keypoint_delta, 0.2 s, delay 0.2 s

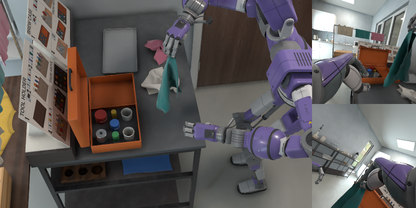R 45 1294 1173, -31 82 -49, -44 -58 -69, 0, tips 13 40 125, 22 49 125, 4 50 126, -12 47 122. L 128 1497 972, -38 65 66, 92 31 23, 30, tips 15 -25 124, 21 -69 125, 4 -70 125, -12 -70 122. Base. Camera 2507, -1 81 58, 100 2 0

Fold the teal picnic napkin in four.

R500501500t505531485i497482491m501490495r500500500 L514518517475458527479466509t500501501i500500500
